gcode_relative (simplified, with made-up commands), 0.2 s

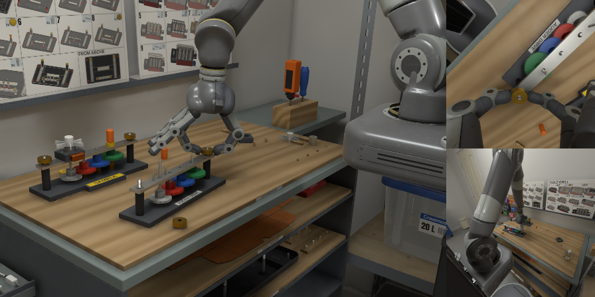R 501 123 970, 4 3 -100, 73 68 5, 27, tips 0 -28 158, 30 125 157, 0 22 160, -30 125 157. Base. Camera -183 1071 1375, 53 -79 -32, -82 -57 4

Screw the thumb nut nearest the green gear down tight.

G91 G1 X0.0 Y0.0 Z0.0 A0.0 B0.0 C0.0 S19.4
M100 (thumb) 0.0 4.8 -0.8
M100 (index) 0.0 -1.0 0.3
M100 (middle) 0.0 -3.2 -1.8
